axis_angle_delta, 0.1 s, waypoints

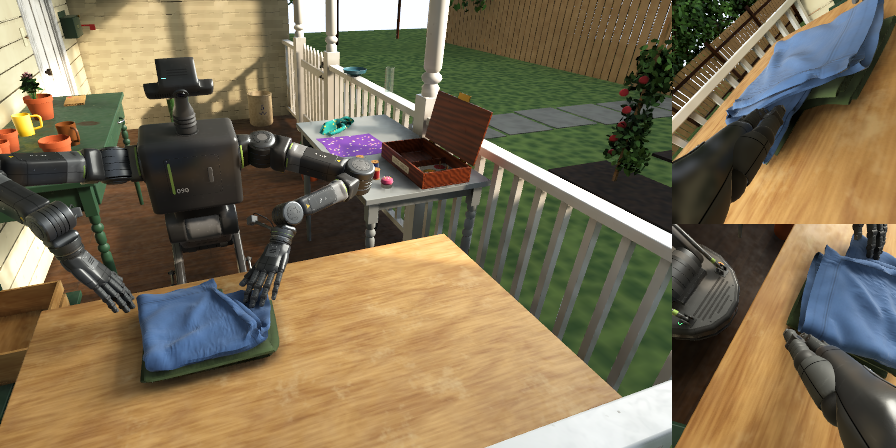R 438 -293 77, -8 -45 -89, 16 88 -46, 30, tips 55 104 74, 27 144 97, 4 153 102, -18 145 98, -40 123 86. L 467 139 4, 15 -11 -98, -80 57 -18, 30, tips 56 -103 75, 27 -143 96, 4 -154 100, -18 -145 97, -40 -123 85. Base. Camera 1419 17 756, -82 28 -50, 32 95 0

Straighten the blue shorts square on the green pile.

right position: 0.0 0.8 0.0; rotation: 0.62 -0.13 -0.77 0.6; gripper: 2.9; thumb: 0.0 0.0 0.0; index: 0.0 -0.1 0.0; middle: 0.0 -0.1 0.1; ring: 0.0 0.0 0.0; little: 0.0 0.0 -0.1
left position: -0.2 0.1 -0.3; rotation: 0.39 0.92 0.09 1.8; gripper: 1.5; thumb: 0.0 0.1 0.1; index: 0.0 0.1 0.1; middle: 0.0 0.6 0.7; ring: 0.0 0.0 0.1; little: 0.1 0.0 0.0
base: 0.0 0.0 0.0
